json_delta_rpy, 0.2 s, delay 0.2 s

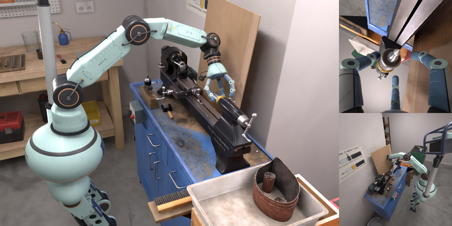R 615 -193 1105, -4 -65 -75, 100 -6 0, 76, tips 0 -46 146, 40 23 146, -39 23 147. Base. Camera -49 -1218 1755, 32 79 -52, 93 -37 0

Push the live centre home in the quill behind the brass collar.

{"arm": {"position": {"x": 5.0, "y": 25.4, "z": 6.0}, "rotation": {"roll": -1.4, "pitch": -7.8, "yaw": 1.7}}}
